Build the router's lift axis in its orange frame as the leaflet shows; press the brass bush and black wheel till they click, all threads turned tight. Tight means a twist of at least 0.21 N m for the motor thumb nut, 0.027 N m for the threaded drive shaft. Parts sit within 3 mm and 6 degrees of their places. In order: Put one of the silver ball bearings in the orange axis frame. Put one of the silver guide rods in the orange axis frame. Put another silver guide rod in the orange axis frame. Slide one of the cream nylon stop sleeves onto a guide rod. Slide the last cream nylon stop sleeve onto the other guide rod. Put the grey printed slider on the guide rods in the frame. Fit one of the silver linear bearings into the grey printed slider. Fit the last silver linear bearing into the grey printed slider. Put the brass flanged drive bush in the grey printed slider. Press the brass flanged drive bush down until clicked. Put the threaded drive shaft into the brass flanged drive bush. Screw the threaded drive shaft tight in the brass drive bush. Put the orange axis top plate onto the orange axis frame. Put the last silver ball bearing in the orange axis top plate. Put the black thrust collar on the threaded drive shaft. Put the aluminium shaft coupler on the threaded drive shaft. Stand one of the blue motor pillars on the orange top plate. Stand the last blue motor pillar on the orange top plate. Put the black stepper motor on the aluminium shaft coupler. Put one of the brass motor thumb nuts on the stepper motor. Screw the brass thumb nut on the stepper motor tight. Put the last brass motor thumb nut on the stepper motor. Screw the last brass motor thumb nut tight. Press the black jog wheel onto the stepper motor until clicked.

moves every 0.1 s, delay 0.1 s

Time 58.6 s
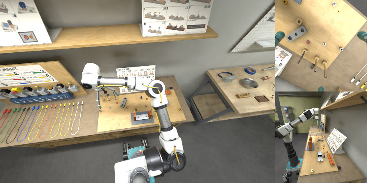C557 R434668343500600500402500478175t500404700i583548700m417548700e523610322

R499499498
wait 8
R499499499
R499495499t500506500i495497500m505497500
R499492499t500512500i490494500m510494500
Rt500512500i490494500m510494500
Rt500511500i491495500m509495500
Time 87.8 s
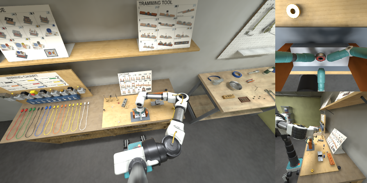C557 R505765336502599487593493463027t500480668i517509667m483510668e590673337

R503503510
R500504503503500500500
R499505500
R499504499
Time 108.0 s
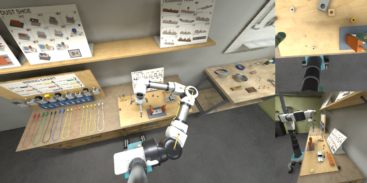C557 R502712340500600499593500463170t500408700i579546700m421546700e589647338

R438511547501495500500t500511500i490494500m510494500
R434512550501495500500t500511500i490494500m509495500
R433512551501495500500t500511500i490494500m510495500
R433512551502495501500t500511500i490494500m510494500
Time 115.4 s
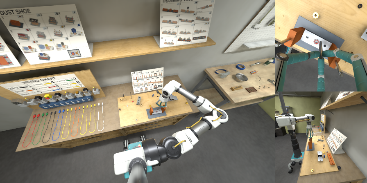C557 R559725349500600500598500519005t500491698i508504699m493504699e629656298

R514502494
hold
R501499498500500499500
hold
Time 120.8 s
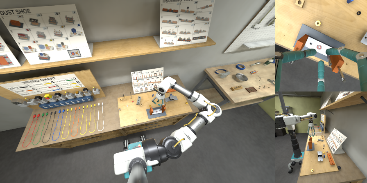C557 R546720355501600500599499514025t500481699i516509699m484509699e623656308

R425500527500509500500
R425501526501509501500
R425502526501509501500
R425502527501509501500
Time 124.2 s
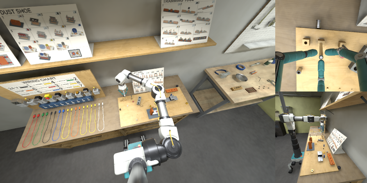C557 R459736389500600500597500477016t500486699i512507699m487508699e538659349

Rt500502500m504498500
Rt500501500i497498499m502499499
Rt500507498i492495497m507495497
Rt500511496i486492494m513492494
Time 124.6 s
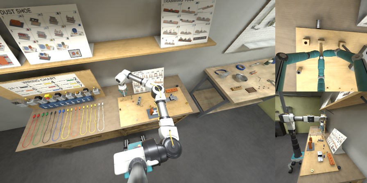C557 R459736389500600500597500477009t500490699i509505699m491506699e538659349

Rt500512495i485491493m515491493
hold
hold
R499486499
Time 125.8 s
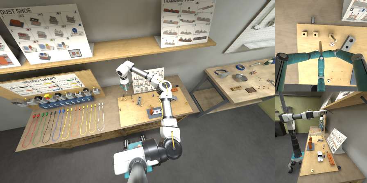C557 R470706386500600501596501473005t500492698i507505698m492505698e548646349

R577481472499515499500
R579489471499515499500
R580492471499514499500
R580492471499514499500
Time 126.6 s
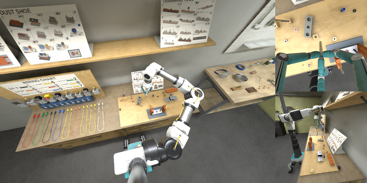C557 R522698368499600501582501442005t500492698i507505698m492505698e598645332

R560494447499516499500
R542506443499515499500
R525521446499513499500
R511539459
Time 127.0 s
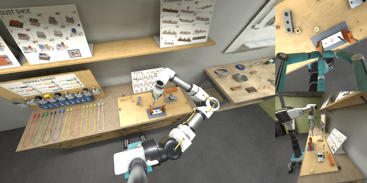C557 R541698352500600501570501429005t500492698i507505698m492505698e616647316

R504551474499504500500
R501557486m515493494
R500556492e509515487
R499545495e506510491
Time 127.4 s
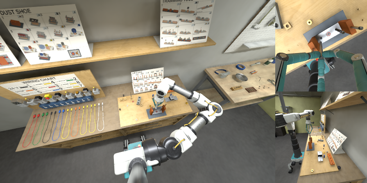C557 R543715343500600500566500425005t500492698i507505698m492505698e623653308

R499532497
R499518498
hold
hold
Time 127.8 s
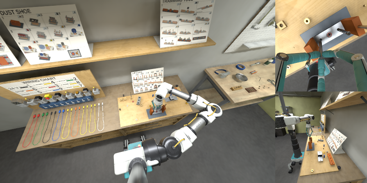C557 R543726343500600500566500425005t500492698i507505698m492505698e624656307

hold
hold
R499500502499500499500
R499502504499500498500
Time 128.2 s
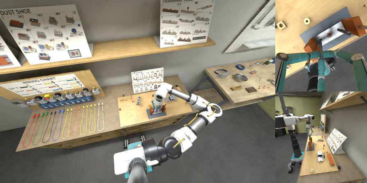C557 R543726343500600500566500425005t500492698i507505698m492505698e624656307

R499502505498500498500
R499502504
R499502502499500499500
R499502500
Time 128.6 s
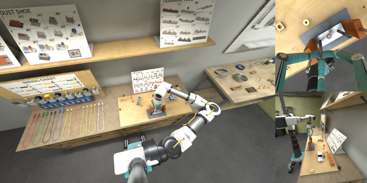C557 R544728344502600498566497425005t500492698i507505698m492505698e623656309

R499502499
hold
hold
hold
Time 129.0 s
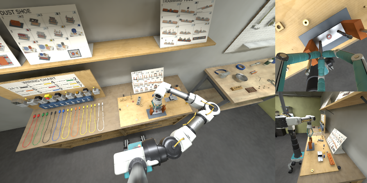C557 R544729345502600498567497425005t500492698i507505698m492505698e622656310

R499499500
R499499501
hold
R499500500
R499501499
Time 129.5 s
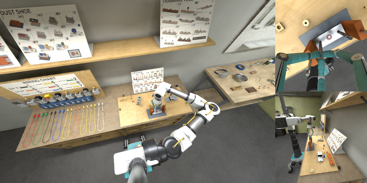C557 R544729345502600498566497425005t500492698i507505698m492505698e622656310

R499502499
R499502499
R500502499
hold
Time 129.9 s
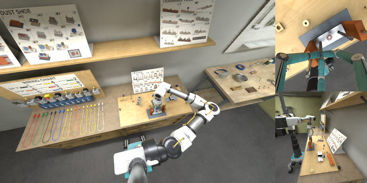C557 R544730345502600498566497425005t500492698i507505698m492505698e622657310

hold
hold
hold
R498503498
R499506498
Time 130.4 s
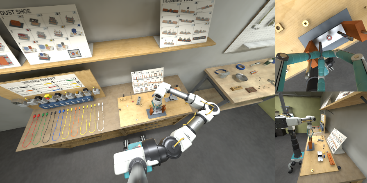C557 R544730345502600498566497425005t500492698i507505698m492505698e622657310

R499509498
R499509499
hold
hold
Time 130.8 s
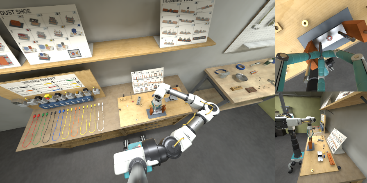C557 R544733345502600498566497425005t500492698i507505698m492505698e622658310

hold
hold
Rt500505498i492496497m508496497
Rt500499500i500500501m500500501
Ri501500500m499501500
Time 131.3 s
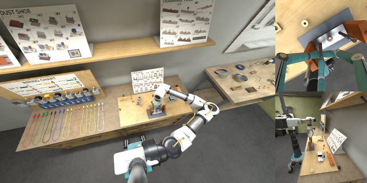C557 R544734345502600498566497425006t500492698i508505699m492505698e622658310

Rt500499500i501501500m499501500
Rt500498500i501501499m499501499
Rt500497500i502501500m498501500
Rt500491500i508504500m492504500
Rt500490501i509504501m492504501
hold
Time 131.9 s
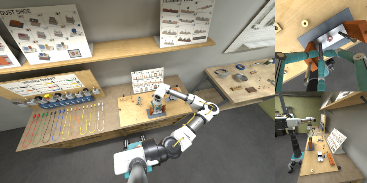C557 R544734345502600498566497425016t500486698i512508699m487508699e622658310

Rt500497501i503502500
R499493499m499501500
R499482499t500499500
R499465499
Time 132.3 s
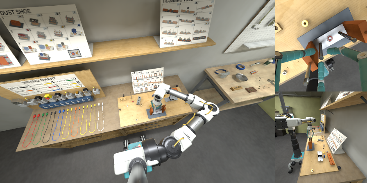C557 R544734345502600498566497425030t500478699i519511699m482511699e622658310

R498449498m499500500
R495438499
R490434501e492480509
R476445505500497499500e481479522
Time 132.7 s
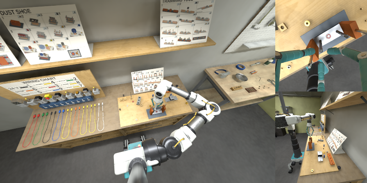C557 R543719345502600498566497425032t500478699i519511699m481511699e622654310

R457466511499491499500e467482537
R441494515498486498500
R433518517498484498500
R431536517499484498500
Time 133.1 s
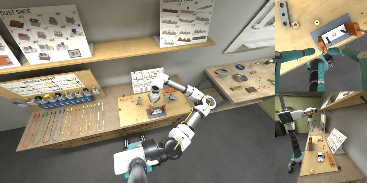C557 R532706349503600497572496431032t500478699i519511699m480511699e611648322

R433544516500485499500
R434547516500485500500
R434548516500486500500e443518532
R434548516500486499500e438518529
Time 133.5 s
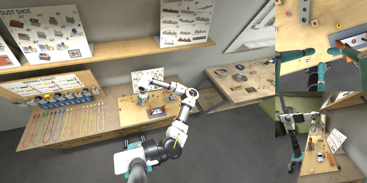C557 R510720355506600496583493445032t500478699i519511699m480511699e592652337

R433548516500486499500
R434547516500485499500
R435548515500485499500
R438544515500486500500
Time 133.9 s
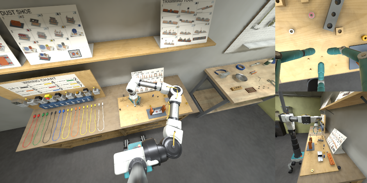C557 R488737360509600496591490460032t500478699i519511699m480511699e569659347

R445539513501488500500
R456531511501491500500
R469523507501493500500
R480513505
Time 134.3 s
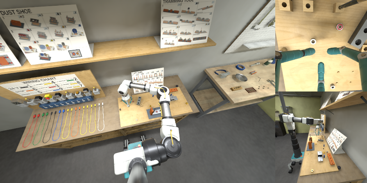C557 R470751365511599496596489474032t500478699i519511699m480511699e549666349

R490506501
R496502500
hold
hold
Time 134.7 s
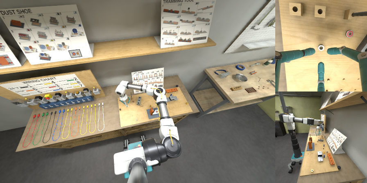C557 R465754367510599497597489477032t500478699i519511699m480511699e544668349

hold
R500508499
R501517500
R502526500
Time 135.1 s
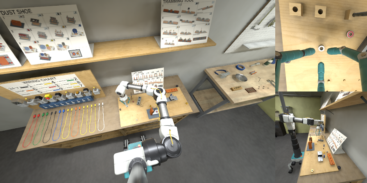C557 R465756367510599497597489477032t500478699i519511699m480511699e544669349

R502528500
R502526498
R502520498
hold
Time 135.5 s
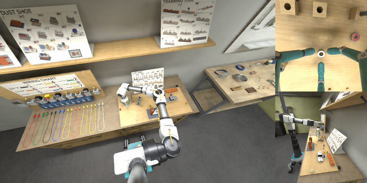C557 R466765367510599497597489477032t500478699i519511699m480511699e543673348

R500505499
hold
hold
hold
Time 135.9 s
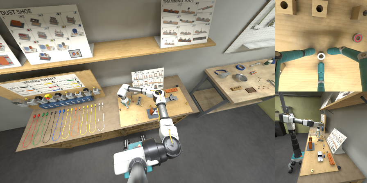C557 R466767367510599497597489477032t500478699i519511699m480511699e543675348

Rt500502500i498499500m502499500
Rt500508500i494496500m507496500
Rt500504500i497498500m504498500
Rt500504500i496498500m504498500
Rt500499500i501500500m501500500
Rt500504499i495497498m505497498
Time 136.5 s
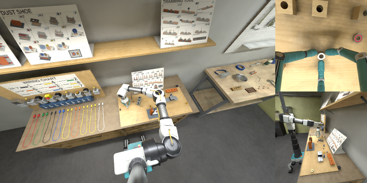C557 R466767367510599497597490477021t500483699i515509699m486508699e543675348

Rt500501500i499499500m501499500
Rt500501500i498499500m502499500
Rt500505499i493496498m508495498
Rt500511496i486492494m514492494
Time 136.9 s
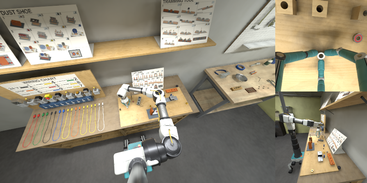C557 R466767367510599497597490477017t500485699i513507699m488507699e543675348

R500497498t500512496i485492494m515491494
R500487498t500511496
R501474498i487491495
R506457498
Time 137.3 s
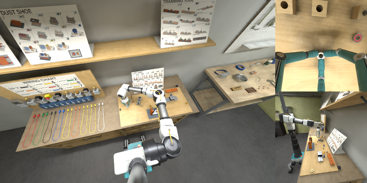C557 R467766367510599497597490477012t500487698i510507698m490506698e544674348

R513446496500499500500
R525440494500497500500
R537441490500495500500
R551447488500493500500
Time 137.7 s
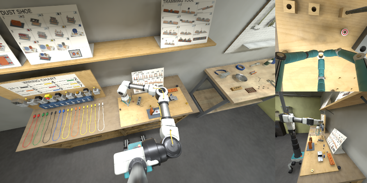C557 R471751366510600498597490478012t500487698i511506698m491506698e550666349

R562455485500491499500
R570462484500491499500
R573466483499491499500e572480478
R574469482499491499500
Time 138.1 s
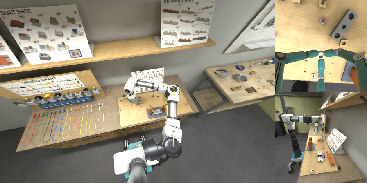C557 R490735362510600500599490487012t500487698i511506698m491506698e570658346

R575470482499490499500
R574470481499490499500
R574469482499490499500m512491494
R574470482499491499500
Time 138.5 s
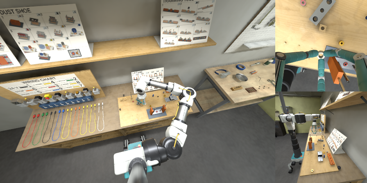C557 R515724357509600501600491498012t500487698i511506698m491506698e594652336

R574470482499491499500
R575472482500490499500
R574476482500490499500i488491495
R570491483499490499500
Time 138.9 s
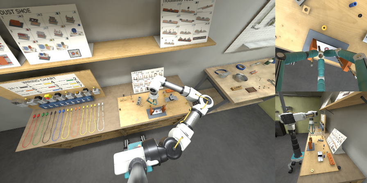C557 R540714352509600502599491510012t500487698i510506698m490506698e615651318

R562509484499491499500
R546527488
R529538492
R513536496
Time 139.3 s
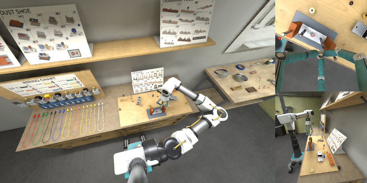C557 R561715347509600502598490520012t500486698i511506698m490506698e628654299

R505529498
R501516498
R499507498
hold
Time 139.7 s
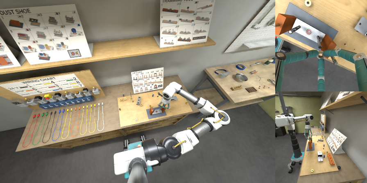C557 R565726346510599502597490521012t500486698i511506698m490506698e630656295

hold
hold
R497500502501500500500
R495501504
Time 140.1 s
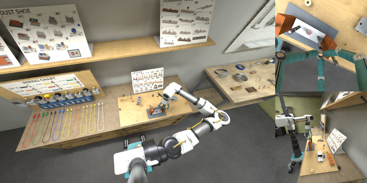C557 R565726346510599502597490520012t500486698i511506698m490506698e631657295

R494502505i488490495m512491495e499498503
R495502504501500500500e500498502
R497503502e501499499
R498504500e502501497
